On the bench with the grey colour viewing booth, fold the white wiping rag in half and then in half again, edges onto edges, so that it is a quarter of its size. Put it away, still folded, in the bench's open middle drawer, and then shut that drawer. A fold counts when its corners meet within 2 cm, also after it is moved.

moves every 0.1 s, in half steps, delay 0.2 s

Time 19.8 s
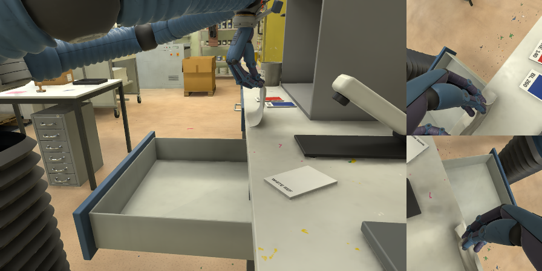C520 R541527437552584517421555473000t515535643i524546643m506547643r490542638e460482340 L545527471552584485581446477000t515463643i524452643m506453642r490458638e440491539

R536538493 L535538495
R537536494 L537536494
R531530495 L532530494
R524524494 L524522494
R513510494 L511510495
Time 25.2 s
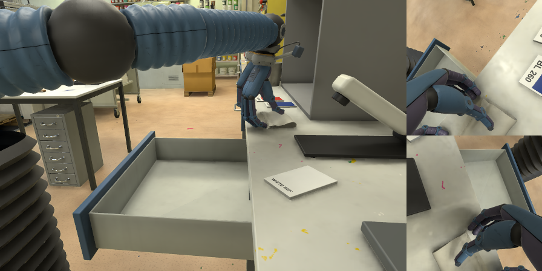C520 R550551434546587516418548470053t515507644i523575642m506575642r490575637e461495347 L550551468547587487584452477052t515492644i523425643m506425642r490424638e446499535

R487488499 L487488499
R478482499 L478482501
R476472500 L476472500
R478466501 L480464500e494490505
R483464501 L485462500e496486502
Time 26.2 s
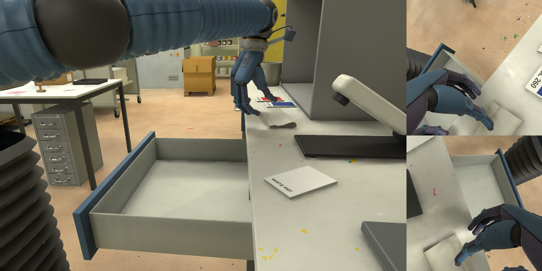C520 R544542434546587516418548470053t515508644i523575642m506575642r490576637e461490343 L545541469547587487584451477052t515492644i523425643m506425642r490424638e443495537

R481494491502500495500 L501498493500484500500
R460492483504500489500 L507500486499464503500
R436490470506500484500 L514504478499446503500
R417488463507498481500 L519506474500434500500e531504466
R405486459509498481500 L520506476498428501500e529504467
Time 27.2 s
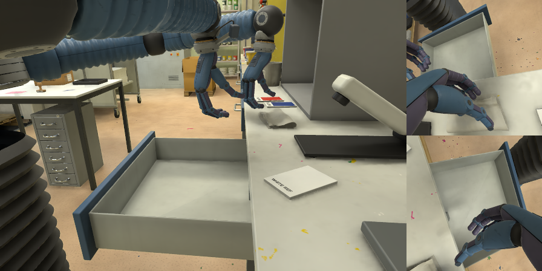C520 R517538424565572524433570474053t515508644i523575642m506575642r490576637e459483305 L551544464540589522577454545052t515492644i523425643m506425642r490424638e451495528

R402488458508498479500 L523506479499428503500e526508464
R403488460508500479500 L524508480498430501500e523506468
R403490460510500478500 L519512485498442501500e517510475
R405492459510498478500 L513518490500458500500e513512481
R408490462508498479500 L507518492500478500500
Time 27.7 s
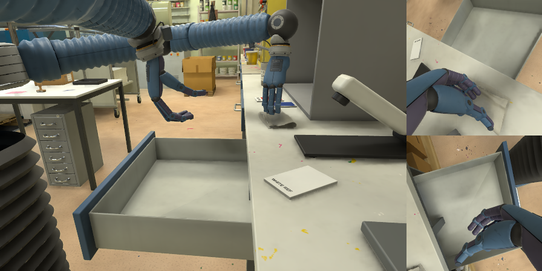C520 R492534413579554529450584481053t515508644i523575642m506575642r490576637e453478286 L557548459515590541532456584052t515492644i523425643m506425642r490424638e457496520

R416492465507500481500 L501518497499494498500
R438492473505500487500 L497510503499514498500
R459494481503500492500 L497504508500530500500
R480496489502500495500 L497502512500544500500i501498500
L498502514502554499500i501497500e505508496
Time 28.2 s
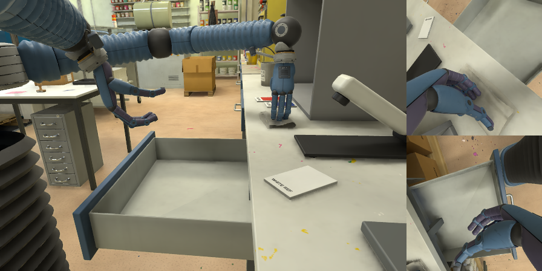C520 R470532405587536534467593487053t515508644i523575642m506575642r490576637e449476275 L559553458509590543518457588051t515492644i522427642m506426642r490424638e458498518

L496502515502558499500i501496500m500498501e505502496
L495502513503560501500m500497502
L493502514503560501500m500496502
L492502512502558499500i500496501
L494502511502558499500e497506503
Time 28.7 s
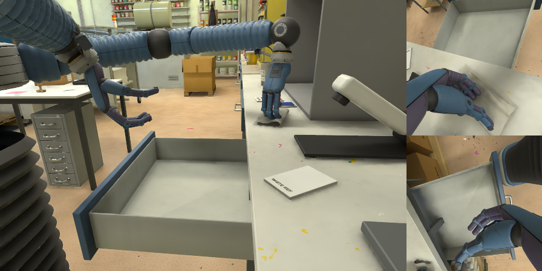C520 R468532404588533534469594488053t515508644i523575642m506575642r490576637e448476275 L560553461527590534556457571051t515492644i523426641m506427641r490424638e457498519

L494502511502560499500m500495502e502500499
L492502510503560501500
R497496499 L490502511503558501500i501495502
L489504509502558499500m500495501
L491504509502558499500i501496501e496502506
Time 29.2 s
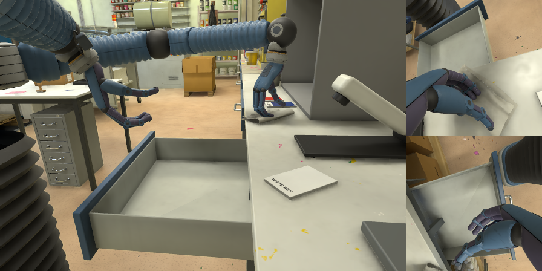C520 R468532404588533534469594488053t515508644i523575642m506575642r490576637e448475275 L559553463541590513586457528052t515492644i523425642m506426642r490424638e455499522

L493504508502548499500
L494504505502534499500i501495501
L495504502500518500500i501495501
Lm500495501
L498504501502502499500
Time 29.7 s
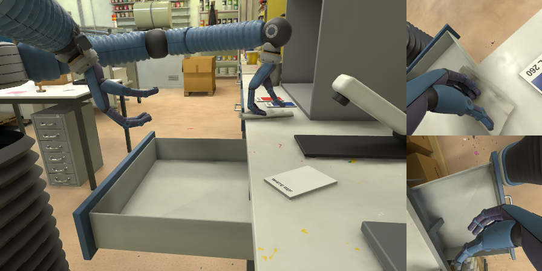C520 R468532404588534534469594488053t515508644i523575642m506575642r490576637e448475275 L558553464543590496590456493052t515492644i523426642m506426642r490424638e454498525

Lm501494501
hold
hold
hold
R500498500 Li501495501m500495502
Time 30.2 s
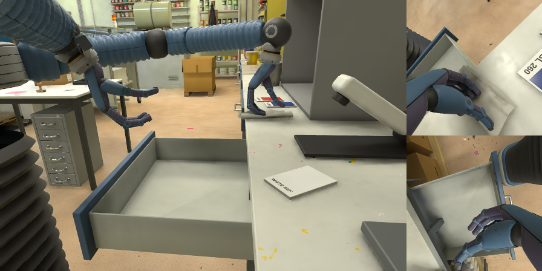C520 R468532404588534534469594488053t515508644i523575642m506575642r490576637e448475275 L558553464543590495590457491052t515492644i523426642m506425642r490424638e454498525

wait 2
Li501494501m500496502
L497504499
L497496499t500504500i501490501m500491502r500496500
L497482499t500508499i500486500m500486501r500493500
L496468500i500486500m500486500r500493500
L491458500
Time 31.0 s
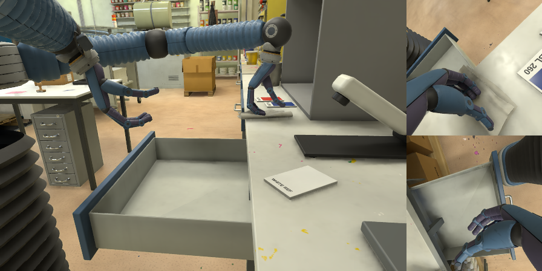C520 R468532404588534534469594488053t515508644i523575642m506575642r490576637e448476275 L558552464543590495590457491055t515493644i523423642m506423643r490424638e454498524

L473462499500498491500i500503500m500503499e481486522
R497496497 L443478499499492483500i500507499m500507499
L419494501498488477500i500507500
L413498502499488474500
L410504501499488474500e435514566
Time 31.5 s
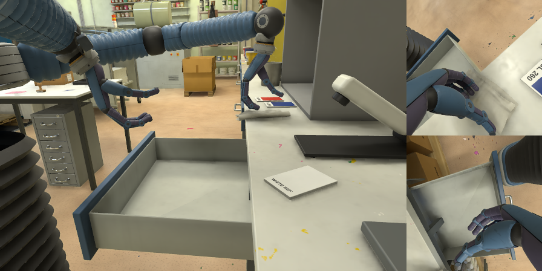C520 R468532404588534534469594488053t515508644i523575642m506575642r490576637e448476275 L552545465549587497587451493071t514500643i523414642m506414642r490417638e448496531

L414508499499486474500e434514563
L429520499498490477500e445514549
L455544498500494480500
L484556498501496482500
L503554497501500487500
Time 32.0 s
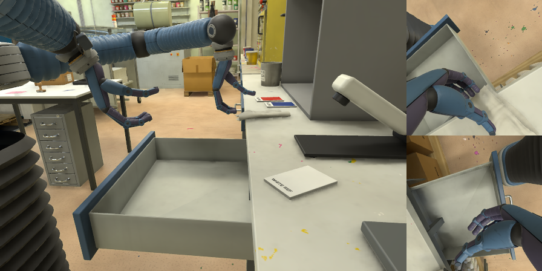C520 R468532404588533534469594488053t515508644i523575642m506575642r490576637e448476274 L531547466569573503573431503068t514500643i523417642m506417642r490417638e431499549

L514538496500500491500
L524518494
L530504493
L531498495
L521496497
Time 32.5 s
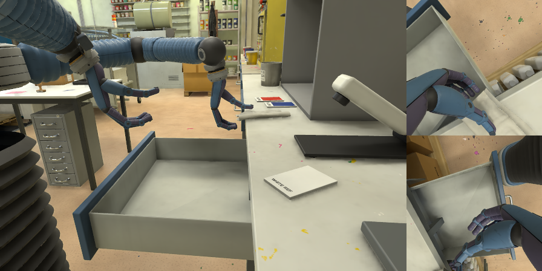C520 R468532404588534534469594488053t515508644i523575642m506575642r490576637e448476274 L533559465576565504564424504068t514500643i523417642m506417642r490417638e429504551

hold
hold
hold
L497494497t500498500i500504500m500503500r500504500
L494494496t500496500i500505500m500505500r500505500
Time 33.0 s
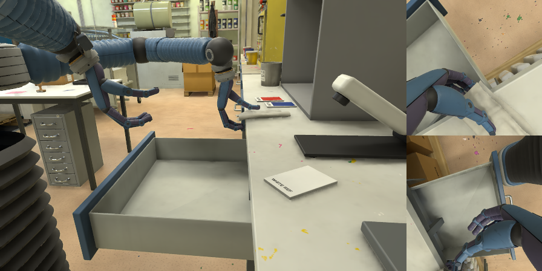C520 R468532404588534534469594488053t515508644i523575642m506575642r490576637e448476274 L538559465576565504565424504068t514500643i523417642m506417642r490417638e432504549

L492494497i500505500m500505500r500505500
L493494499t500495501i500506500m500505500r500505500
L493492499t500495501i500506500m500505500r500505500
L493492499t500495501i500506500m500505500r500505500
L493494499t500496500i500506500m500505500r500505500
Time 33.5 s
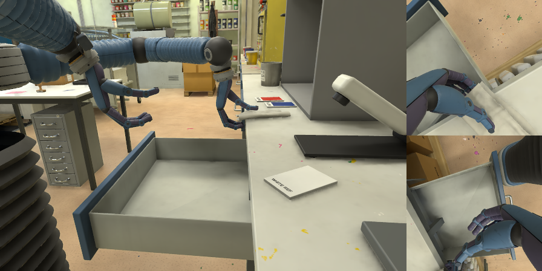C520 R468532404588534534469594488053t515508644i523575642m506575642r490576637e448476274 L537559465576565504565424503058t515496643i523423643m506422642r490422638e431504549

L495494498t500496500i500506500m500505500r500505500
L494494496t500496500i500506500m500505500r500505500
L492492497t500495500i500506500m500505500r500505500
L493492499t500495500i500506500m500505500r500505500
L493494499t500495500i500506500m500505500r500505500
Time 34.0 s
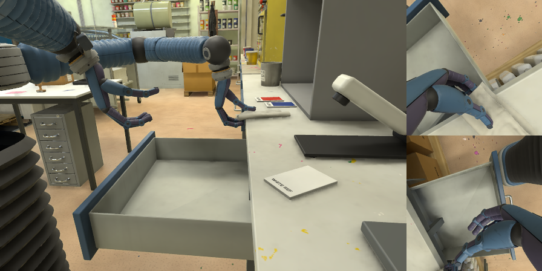C520 R468532404588534534469594488053t515508644i523575642m506575642r490576637e448476274 L535558465576565504565424504042t515489644i523433643m506430642r490431638e431504550

L492494497t500495500i500506500m500505500r500505500
L492494497t500495500i500506500m500505500r500505500
L493492499t500495500i499506500m500505500r500505500
L493492499t500495500i499506500m500505500r500505500
L493494499t500495500i500506500m500505500r500505500
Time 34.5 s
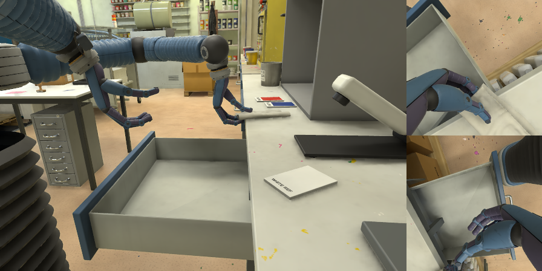C520 R468532404588534534469594488053t515508644i523575642m506575642r490576637e448476274 L534558465576565504565424504025t515480644i524443643m506438642r490439638e430504550

L493494499t500495500i500506500m500505500r500505500
L493494499t500495500i500506500m500505500r500505500e500498500
L493494499t500495499i500506499m500505500r500505500e500496500
Re501498502 L493496499t500496499i500506499m500505500r500505500e502500499
L495500498t500495500i500505500m500505500r500505500e502506499
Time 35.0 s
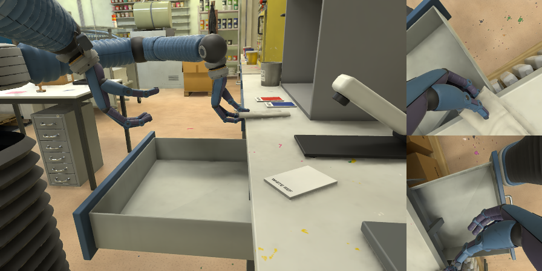C520 R468532404588534534469594488053t515508644i523575642m506575642r490576637e448476274 L532557465576565504565424504007t515472644i523453643m506447642r490447638e429503551

L495500498t500495500m500505500r500505500e500500500
L492502497i499504499m500505500r500505500e502504499
Lm500505500r500505500e502504499
L495502498t501500500m500505500
R499494498500500500500 Lt501495500i498506498m500501499
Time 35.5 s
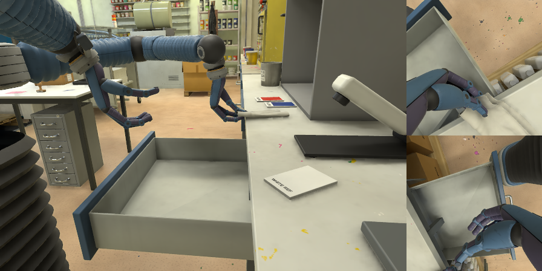C520 R468532404588533534469594488053t515508644i523575642m506575642r490576637e448475275 L531557465576565504564424504000t514469644i524456644m506454642r490454638e429503551

L498494496500498500500t501489499i497508496m500502497
L502484484500488504500t501484499i497510495m499503497
L507474471498474510500r500501500
L513470457496464515500
L520474452493456519500m500504498
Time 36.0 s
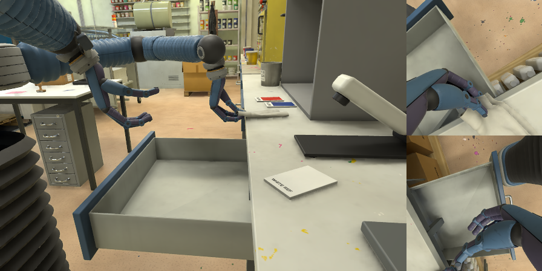C520 R468532404588534534469594487053t515508644i523575642m506575642r490576637e448475274 L531557464575566507565425506000t514469644i524456644m506455642r490458638e430503550

L523482448494454520500i496509495e568490432
L524490450493454519500e561492435
L525492449493452514500e554494439
L528492450492452510500
L530492449493454508500
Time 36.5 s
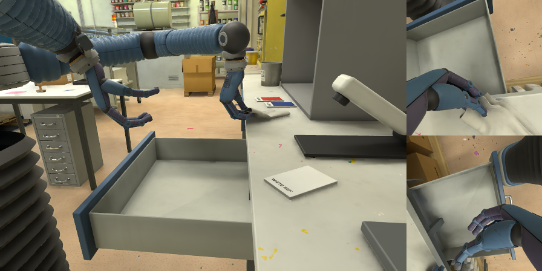C520 R468532404588534534469594488053t515508644i523575642m506575642r490576637e448475275 L536553452556578529569437537000t514468644i524456643m506455642r490458638e446499534

L531496451495454504500
L531496451496454502500
L528494450496456502500e539500441
L525494449498460501500e534494443
L523494448500464500500
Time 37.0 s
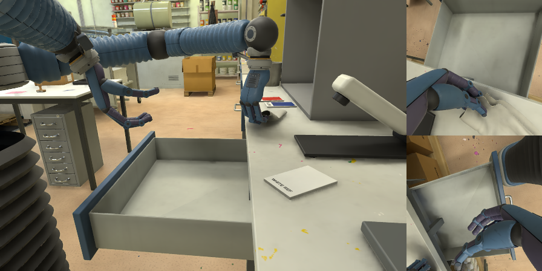C520 R468532404588534534469594487053t515508644i523575642m506575642r490576637e448475275 L543553440533583545549444567000t513468644i524456643m506455642r490458638e457499519

L518496448499466498500
L516498449499466498500
L515496456499470498500
L512496464500478500500
L505496478500488500500
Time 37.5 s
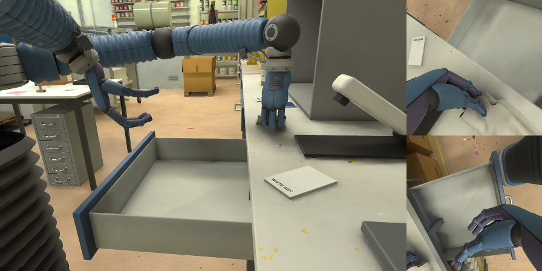C520 R468532404588534534469594487053t515508644i523575642m506575642r490576637e448475275 L549553426513584553521446581000t513468644i524456643m506455642r490458638e466498503

hold
hold
hold
L500484504487500501500
L500476511475498503500e488510527
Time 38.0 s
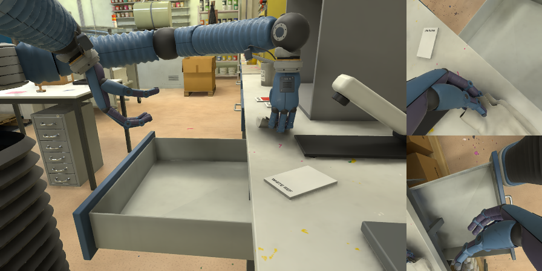C520 R468532404588534534469594487053t515508644i523575642m506575642r490576637e448475275 L550553422509584554515446583000t513468644i524456643m506455642r490458638e467498500

L499470518467496504500
L499470522463496506500
L501472526461496506500
L502476530463496506500
L501476532462498504500
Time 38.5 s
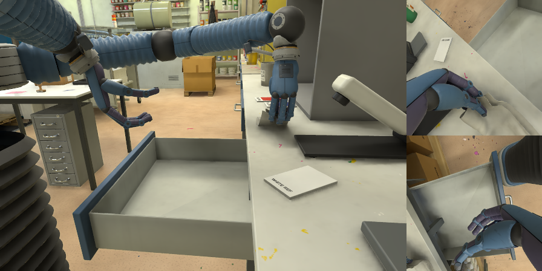C520 R468532404588534534469594487053t515508644i523575642m506575642r490576637e448475275 L550548424505594533514466593000t513468644i524456643m506454642r490458638e463501509

L501480537462498504500
L503482540462496504500e477536537
L503486540463496506500e479534531
L501490537467498504500
L500494529473498503500
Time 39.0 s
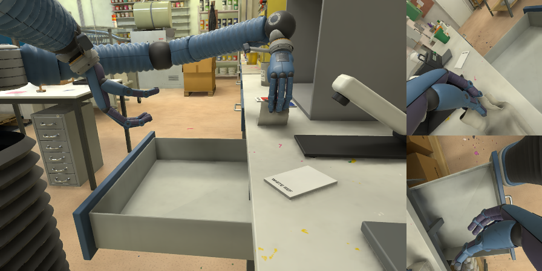C520 R468532404588534534469594487053t515508644i523575642m506575642r490576637e448475275 L551543432500600499512501599000t513468644i524456643m506454642r490458638e457510521

L498494516486498502500
L497494503
L497494497500500500500
hold
hold
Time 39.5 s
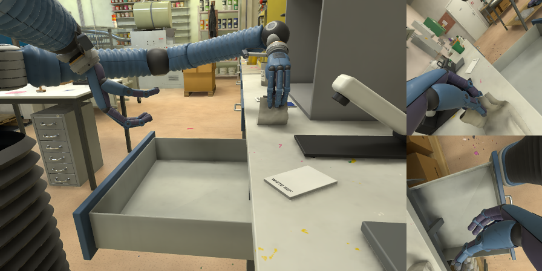C520 R468532404588534534469594487053t515508644i523575642m506575642r490576637e448475275 L551542438498598479510521597000t513467644i524456643m506454642r490458638e452516527

hold
L499498498
hold
hold
hold
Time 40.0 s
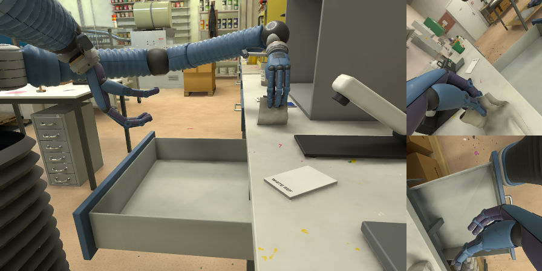C520 R468532404588534534469594487053t515508644i523575642m506575642r490576637e448475275 L551542438498598479510521597000t513467644i524456643m506454642r490458638e452516527

L499498513487498501500
L502502528475498503500
L502506539469498503500
L502506539466496502500e481544517
L501508537463496501500e481548515
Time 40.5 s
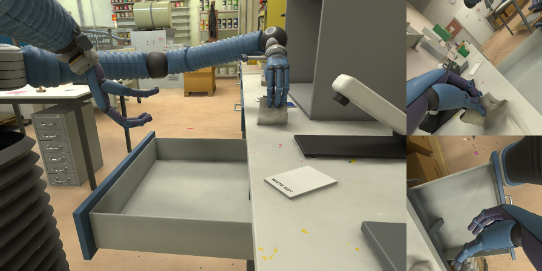C520 R468532404588534534469594487053t515508644i523575642m506575642r490576637e448475275 L552543441496595468509532594000t513467644i524456643m506454642r490458638e451519529

L500512535461496502500e483550512
L501518532464496503500e484564503
L501524532468496501500e487576495
L500528524478496501500e490570492
L498526514491496500500e493552490
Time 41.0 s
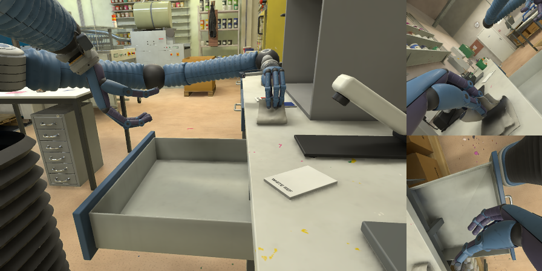C520 R468532404588534534469594487053t515508644i523575642m506575642r490576637e448475274 L553547450496579439504562579000t513467644i524456643m506454642r490458638e444532534

L498514505e500530489
hold
hold
L497496499
hold
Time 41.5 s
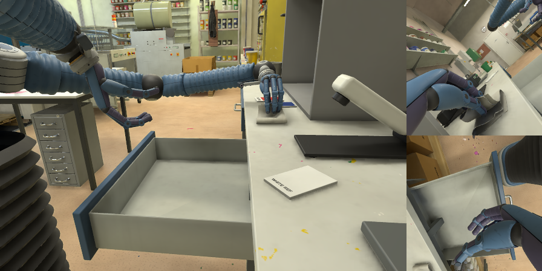C520 R468532404588534534469594488053t515508644i523575642m506575642r490576637e448475274 L553551453498574433503567574000t513467644i524456643m506454642r490458638e442543534

hold
L497494493
L494494487
L493494484
L493494485
L495494489
hold
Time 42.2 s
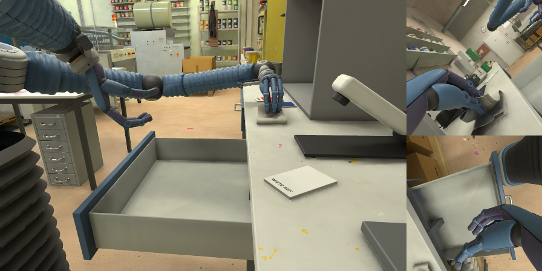C520 R468532404588534534469594487053t515508644i523575642m506575642r490576637e448475274 L553551451498574433503567574000t513467644i524456643m506454642r490458638e442543534

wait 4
L497494499
hold
hold
hold
Lt502490499i498506496m500502498r499497500
L497492499t502504501i500492499m500489500r499490500
Lt502520501i500477500m500482500r499469502
L499492498t501526500i499477500m500478500r501475500
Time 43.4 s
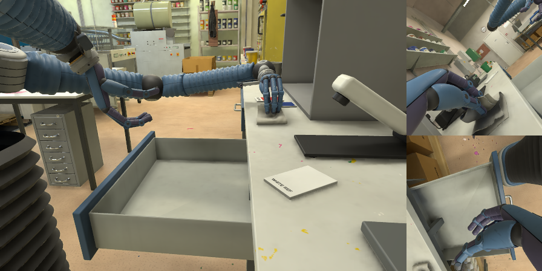C520 R468532404588534534469594487053t515508644i523575642m506575642r490576637e448475274 L552551450498574433503567574000t513467644i524456643m506454642r490458638e442543534

L499492498t500521499i499477500m500483500r501485499
Li499488499m500488500r501491498
L497492499
L497490499
L498490505
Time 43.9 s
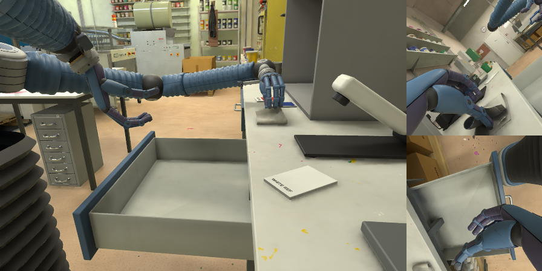C520 R468532404588534534469594487053t515508644i523575642m506575642r490576637e448475274 L553550450498574433503567574049t515492644i523427643m506428642r490430638e442543534

L497488512
L498486514
L498486514
L497484512
L499478512
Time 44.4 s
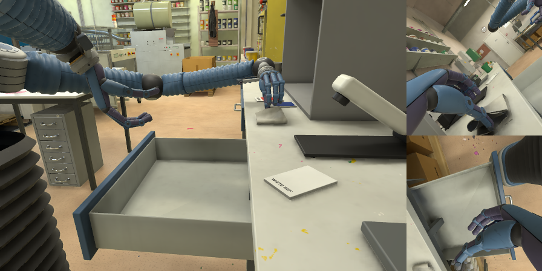C520 R468532404588534534469594487053t515508644i523575642m506575642r490576637e448475275 L553548453498574433503567574052t515492644i523425642m506425642r490424637e441542535

L498464510e507484497
L497454508e508480499
L498454505e509482496
L499466503
L498476501
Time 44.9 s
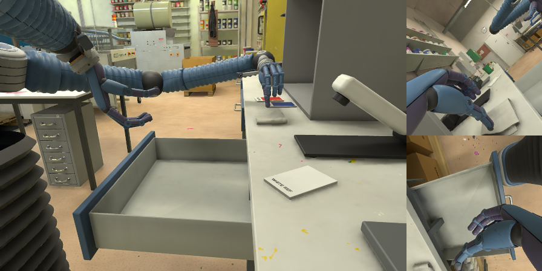C520 R468532404588534534469594487053t515508644i523575642m506575642r490576637e448475274 L553540456498574433503567574052t515492644i523425642m506425642r490424637e442538536

hold
hold
L497496499
L497496499502500499500t500502500i500498500m500498500r500498500
L499496494511508495500t500505499i500495500m500495500r500495500
L503496488524518489500t500508499i500493500m500492500r500492500
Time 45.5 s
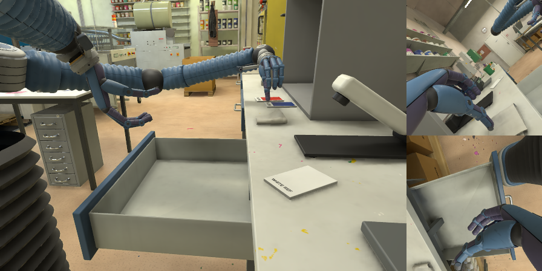C520 R468532404588534534469594487053t515508644i523575642m506575642r490576637e448475275 L553537456498574433503567574052t515492644i523425642m506425642r490424637e442537536

L507496481536526482500t500506499i500494500
L505498478545530478500e551444453
L505496478548532476500
L504496480550534475500
L504500479550534475500
